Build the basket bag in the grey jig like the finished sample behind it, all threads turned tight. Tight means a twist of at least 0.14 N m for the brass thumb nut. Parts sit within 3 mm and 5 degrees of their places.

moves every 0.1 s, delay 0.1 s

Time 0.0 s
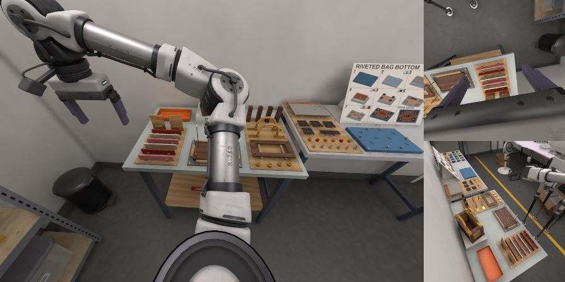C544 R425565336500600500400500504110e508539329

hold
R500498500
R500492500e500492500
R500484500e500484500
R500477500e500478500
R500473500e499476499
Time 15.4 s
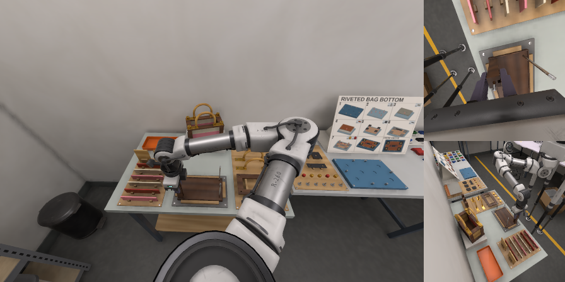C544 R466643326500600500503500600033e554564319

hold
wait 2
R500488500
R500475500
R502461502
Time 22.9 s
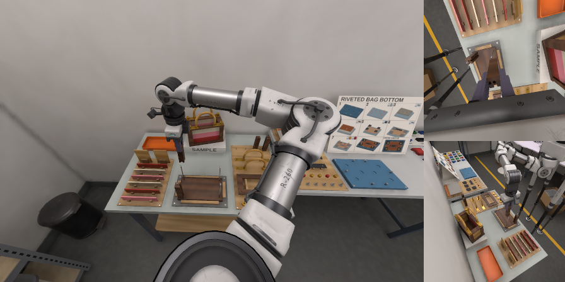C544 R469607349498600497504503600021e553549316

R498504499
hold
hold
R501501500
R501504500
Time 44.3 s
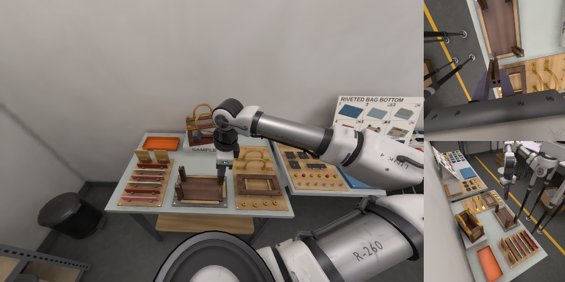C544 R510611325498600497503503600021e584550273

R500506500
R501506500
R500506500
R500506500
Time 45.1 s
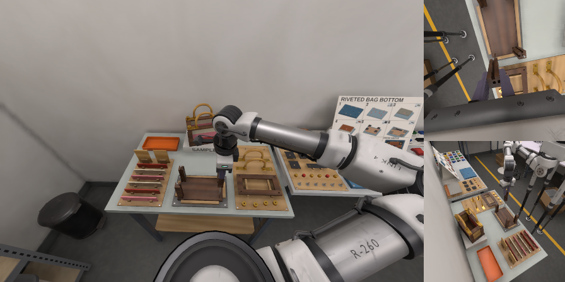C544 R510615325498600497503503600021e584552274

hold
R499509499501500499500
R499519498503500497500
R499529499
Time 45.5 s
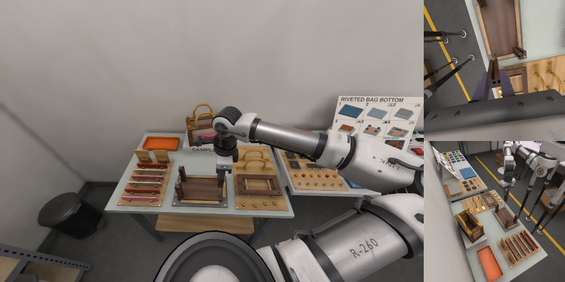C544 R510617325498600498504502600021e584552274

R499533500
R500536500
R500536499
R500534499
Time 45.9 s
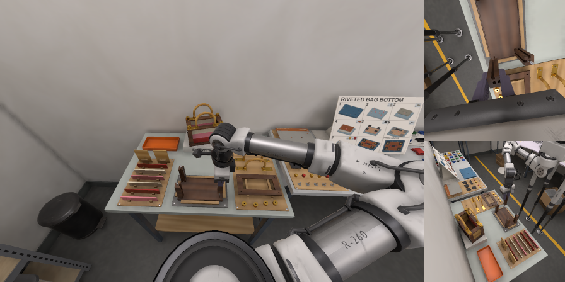C544 R510630325500600500503500600021e584556277

R500529500
R500520500
R501512500
hold
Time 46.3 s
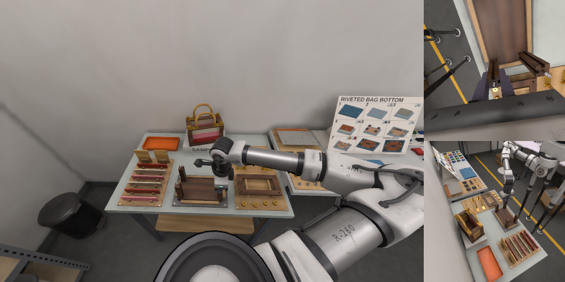C544 R510642325500600500503500600021e584562280

hold
hold
R500500500500500500513
hold
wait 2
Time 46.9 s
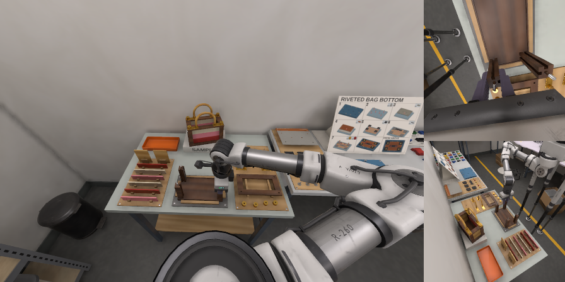C544 R510643325500600500503500600021e585563280

hold
hold
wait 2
R500489500
R499476501
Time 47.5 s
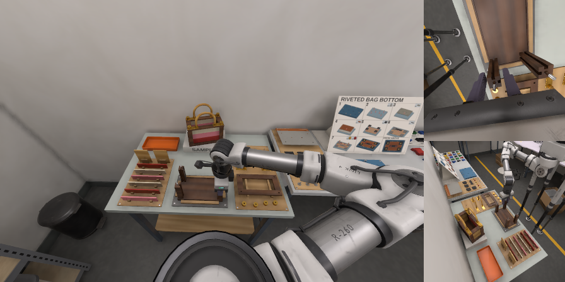C544 R510643325500600500503500600034e585563280

R498462502
R494456504500500500488
R480467514
R465484524
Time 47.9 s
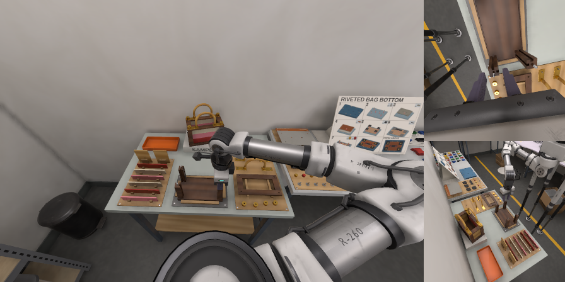C544 R509630326500600500503500600034e584556278

R455497531
R453500532
R454500532
R454499532
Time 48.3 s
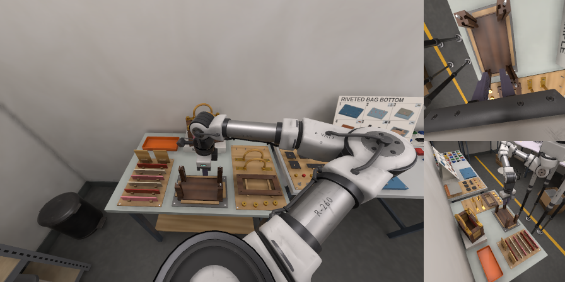C544 R493626337501600499503501600022e572553297

R454500532
R454500531
R455500531
R455500532
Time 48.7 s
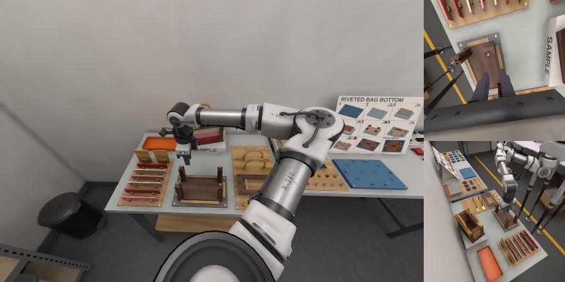C544 R472626351501600499503501600022e551554319

R454502532
R454505532
R455508531
R456509531
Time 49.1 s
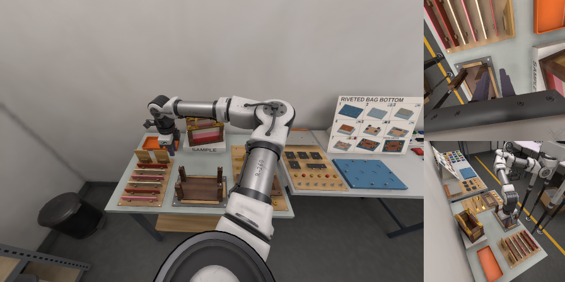C544 R453627364501600499503501600022e532558330

R458510530501500501500
R462511527
R474514519
R487515510
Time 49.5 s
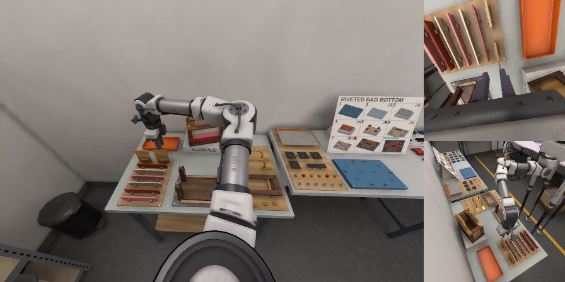C544 R438631374500600499503501600022e518562334

R496511504
hold
hold
hold
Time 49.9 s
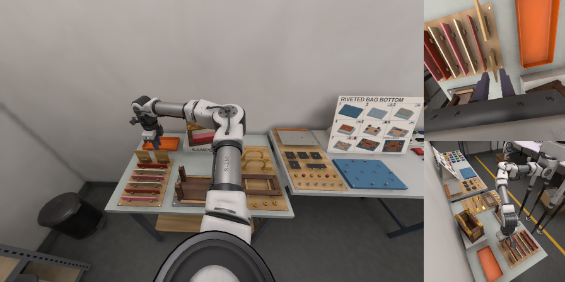C544 R434635377500600500503500600022e513565335

R501507500
R502515499
R502522499
R501522500
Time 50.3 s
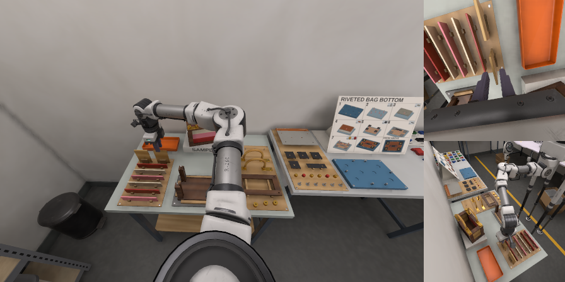C544 R435639377500600500503500600022e514566336

R500520500
R500517500
R500510500
R500503500
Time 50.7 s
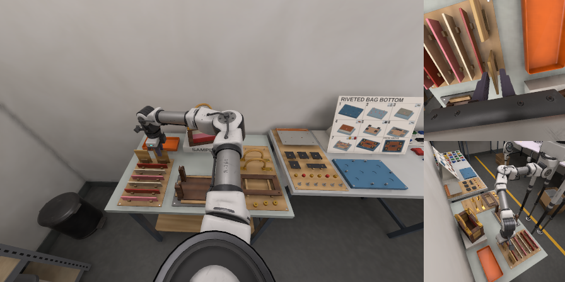C544 R435647377500600500503500600022e514571336

hold
R500500500500500500478
R500500500
hold
hold
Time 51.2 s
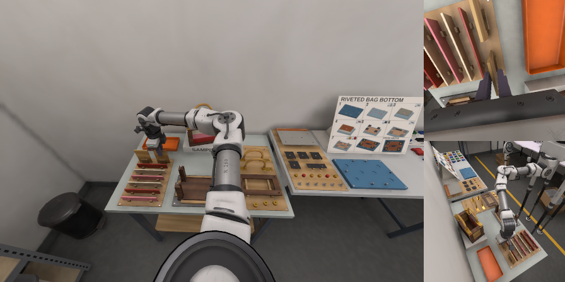C544 R435647377500600500503500600007e514571336

hold
hold
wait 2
R500487500
R501473500
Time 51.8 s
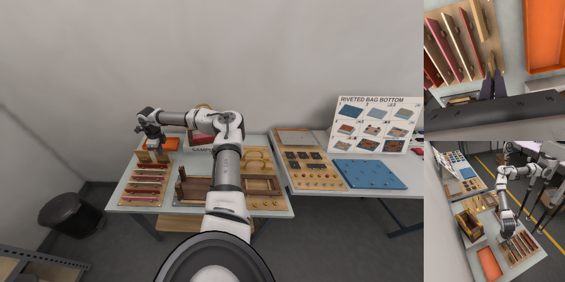C544 R435645376500600500503500600004e514570336

R505458497500497500500
R512453493500493500500
R524455487500486500500
R536462481500479499500
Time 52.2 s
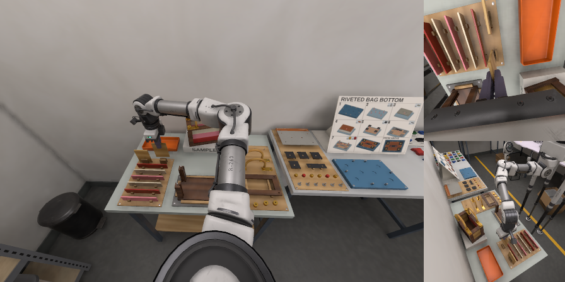C544 R440628374500600500493500600004e520560334

R543466477499475499500
R543467476499474499500
R543467476499474500500
R544469476499474500500
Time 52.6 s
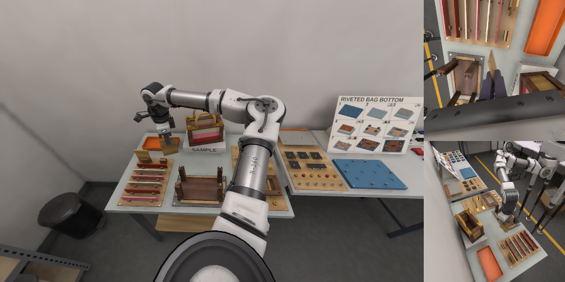C544 R455615366500600500463500593004e534555328

R545476475499473500500
R547484474499471499500
R549493473500470499500
R551498473500469500500
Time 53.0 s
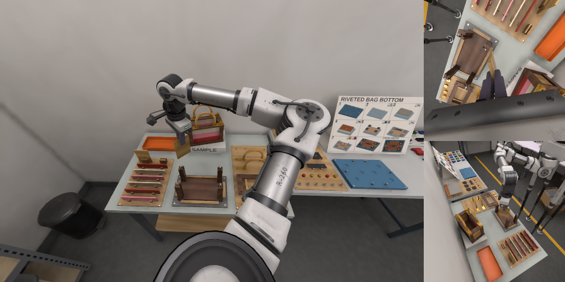C544 R473606356500600500430500572004e552551317

R553500472499469500500
R553500472499469500500
R552501472499469499500
R550502473500470499500
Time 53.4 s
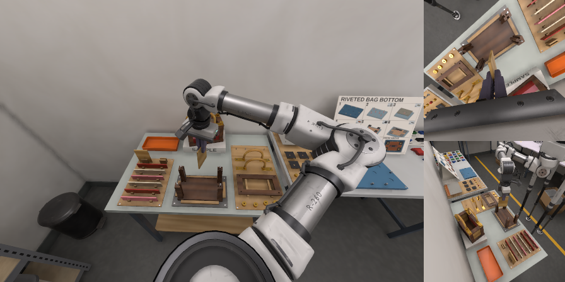C544 R497606343500600500405500531004e574558297

R541508478500475500500
R530515484499482500500
R516521491499490500500
R505522497
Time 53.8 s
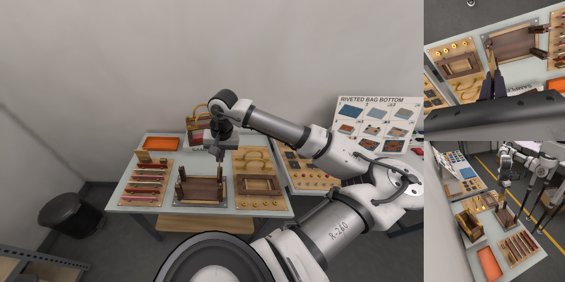C544 R510611336500600500400500504004e583566285

R500515500
hold
hold
hold
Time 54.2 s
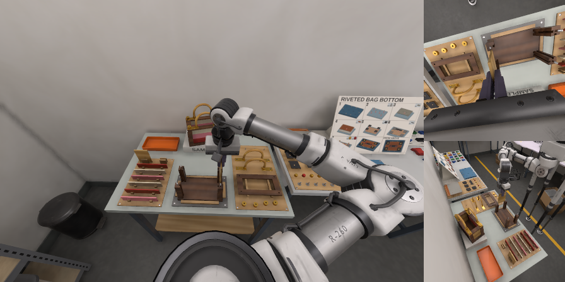C544 R510615336500600500400500504004e583568285

R500501500500500499500
R500503499
R500505498
R500505499
R500506500
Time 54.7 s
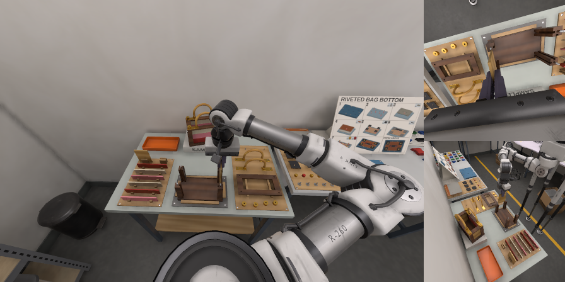C544 R510616335501600500400501504004e583568285

R500506500
R500504500
hold
hold
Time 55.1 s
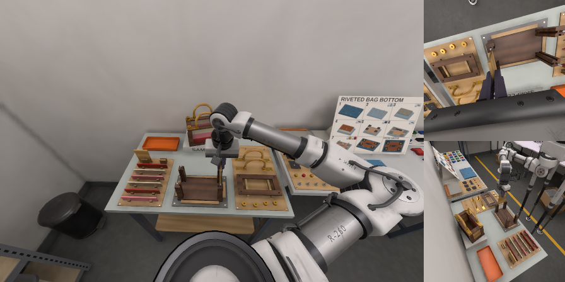C544 R510618335501600500400501504004e583569285

R500510500
R500520500
R500528500
R500531500
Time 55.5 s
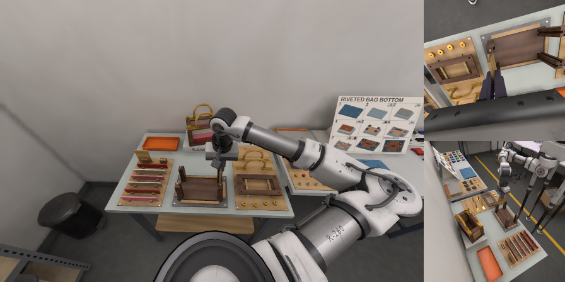C544 R510625335501600500400501504004e584573285

R500533500
R501533500
R501529500e500518499
R500524500
